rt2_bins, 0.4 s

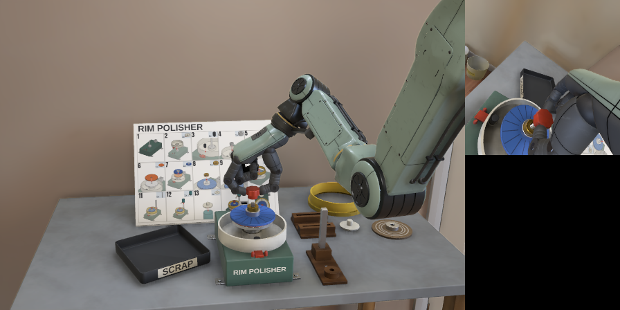R 615 -37 168, 0 0 -100, 49 87 0, 13, tips 23 34 129, 23 77 131, 8 54 76, -13 52 67. Base. Camera -258 573 643, 79 -51 -34, -54 -84 1

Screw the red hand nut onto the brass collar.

0 129 127 126 128 128 128 255 128 128 128 128 128 128 128 128 128 128 128 128 128 128 128
